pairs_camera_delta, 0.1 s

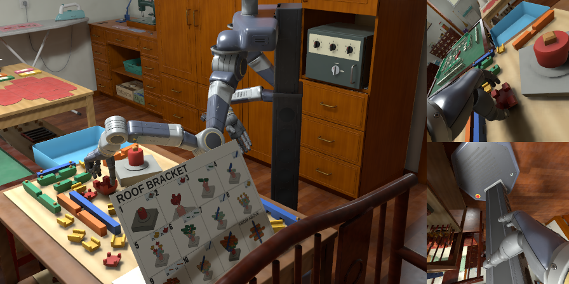R 111 -2 2112, 27 49 -83, 37 74 56, 96, tips 15 -12 123, 21 106 124, 4 106 125, -13 107 122, -28 104 102. L -362 119 1620, 1 91 41, 75 26 -61, 67, tips 15 -6 124, 24 -87 125, 6 -87 125, -10 -40 67, -21 -39 59. Base. Camera 1606, -3 -92 -40

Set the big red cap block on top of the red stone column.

R: position x=+0 y=+0 z=+0 thumb thumb_x=+0 thumb_y=+0 thumb_z=+0 | L: position x=+0 y=+15 z=+6 rotation rx=-0.1 ry=+0.0 rz=+0.0 grip=+1 thumb thumb_x=+0 thumb_y=+0 thumb_z=+0 index index_x=+0 index_y=+1 index_z=+0 middle middle_x=+0 middle_y=+0 middle_z=+0 ring ring_x=+0 ring_y=+0 ring_z=+0 little little_x=+0 little_y=+0 little_z=+0 | base forward=+0 left=+0 turn_left=+0.0
